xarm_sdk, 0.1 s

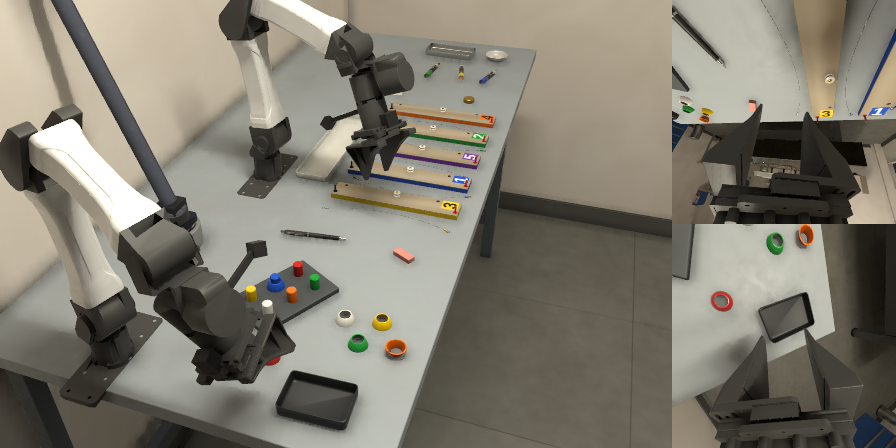R 361 -292 114, 46 26 -85, 89 -7 45, 51. L 342 234 103, 36 -23 -90, 47 88 -4, 54. Camera 698 -885 809, -30 76 -58, 94 35 -3
right.set_servo_cartesian([361.3, -291.6, 113.9, 151.9, -15.4, 93.4])
right.set_gripper_position(578)
left.set_servo_cartesian([342.1, 233.6, 102.8, -177.6, 25.4, 153.2])
left.set_gripper_position(612)

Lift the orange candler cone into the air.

right.set_servo_cartesian([381.3, -277.0, 113.1, 148.8, -6.9, 110.9])
left.set_servo_cartesian([347.7, 192.9, 111.5, -161.0, 22.4, 169.9])
